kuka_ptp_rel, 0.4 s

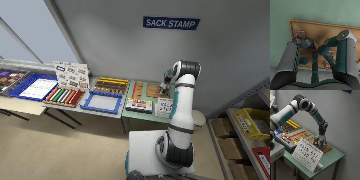R joints 15 53 86 -3 44 -43, 633 -163 33, -5 -2 -100, 86 51 -5, 28, tips 0 -27 147, 26 -9 109, 12 16 147, -11 16 146, -26 -8 108. Torso joints 731. Base. Camera 19 183 851, 62 -2 -78, -3 -100 0

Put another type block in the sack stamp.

GRIP(3.4)
SET_thumb({thumb_x 0.0, thumb_y 5.5, thumb_z -0.7})
SET_middle({middle_x -5.7, middle_y -7.3, middle_z -0.6})
SET_ring({ring_x 5.0, ring_y -6.9, ring_z 0.0})
